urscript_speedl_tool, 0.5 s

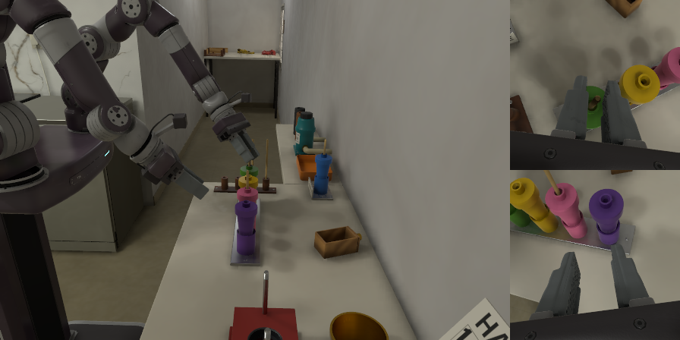R -115 340 704, 66 71 25, 36 0 -93, 34. L -4 353 934, 57 72 -39, -56 0 -83, 19. Base. Camera 519, 1 39 92, 100 -2 0

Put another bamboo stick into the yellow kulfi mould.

speedl(in_tool([0.000, 0.000, 0.001, 0.00, 0.00, 0.00]), a=5) # right
rq_move(162) # right
speedl(in_tool([0.009, 0.000, -0.015, 0.00, 0.00, 0.00]), a=5) # left
rq_move(189) # left
set_base([0.000, 0.000, 0.000])
